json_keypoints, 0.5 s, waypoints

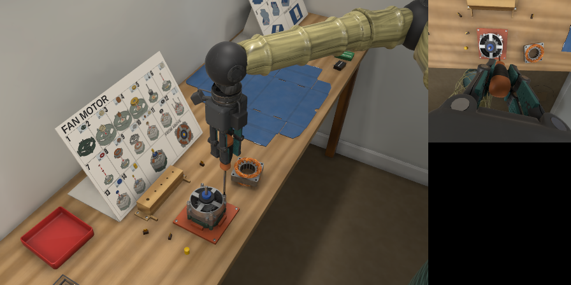R 606 -316 242, -2 0 -100, -27 -96 1, 27. Camera 277 323 921, 36 -64 -68, -87 -50 0
{"arm": {"points": [607.6, -315.2, 362.2, 612.2, -293.0, 242.0, 599.4, -338.3, 242.4]}}

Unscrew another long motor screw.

{"arm": {"points": [607.2, -314.6, 372.2, 604.9, -305.7, 252.1, 606.4, -326.1, 252.3]}}
